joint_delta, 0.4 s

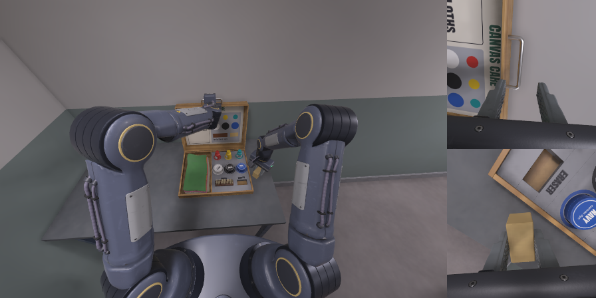R joints -12 45 -19 99 -11 37 54, 483 -214 92, 0 0 -100, 73 68 0, 31. L joints -39 41 -17 87 -107 28 21, 686 23 389, 94 1 -34, 34 0 94, 41. Torso joints 569. Base. Head -3 49. Camera 52 -5 781, 66 -3 -75, -5 -100 0

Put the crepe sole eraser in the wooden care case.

R428511459523549486656497 E501500
